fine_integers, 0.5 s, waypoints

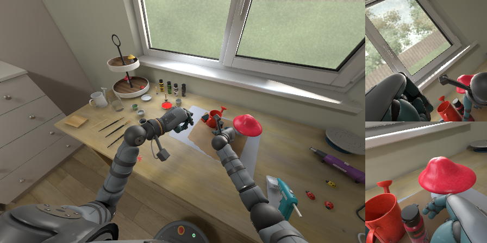R 618 -53 50, 61 35 -71, 50 -86 0, 65, tips 16 7 125, 24 87 126, 6 86 126, -10 41 62, -22 40 56. L 461 90 229, 55 -38 -74, -62 41 -67, 0, tips 21 -44 80, 17 -48 125, 6 -44 75, -10 -40 67, -22 -39 60. Camera 132 25 593, 66 20 -72, 29 -96 0
61824,-5271,5026,-26406,-7122,-10871,6486,1555,666,12489,2400,8679,12597,607,8626,12572,-981,4103,6232,-2191,3986,5624,46130,9013,22948,-12461,23514,-9079,0,2085,-4407,8031,1717,-4793,12453,616,-4362,7460,-1012,-3991,6665,-2233,-3916,5960

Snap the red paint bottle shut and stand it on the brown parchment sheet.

55769,-7942,9505,-26402,-7123,-10878,6874,1459,474,12388,2409,8809,12498,603,8853,12569,-983,4128,6495,-2092,3988,5883,46106,8979,22957,-12462,23515,-9071,0,2080,-4419,8037,1771,-4781,12450,630,-4356,7439,-1014,-3991,6655,-2227,-3887,5999
